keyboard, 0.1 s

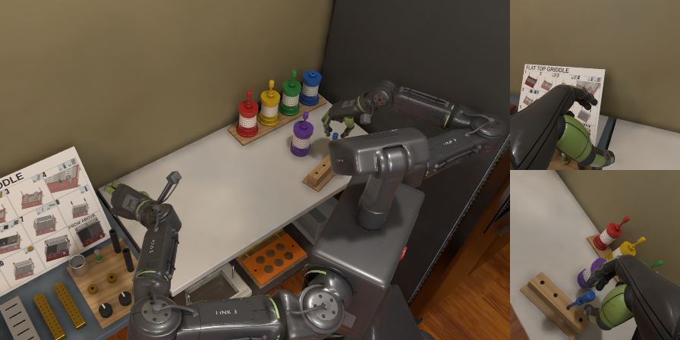R 319 1135 1162, -1 100 -1, -90 0 43, 30, tips 13 25 123, 26 69 126, 5 70 124, -10 40 65, -22 39 58. L -269 1064 831, -9 76 65, 93 30 -22, 80, tips 15 1 124, 23 -95 125, 6 -94 125, -10 -40 66, -22 -39 60. Base. Camera 2148, 4 75 66, 100 -5 0

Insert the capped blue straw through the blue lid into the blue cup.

R> f3
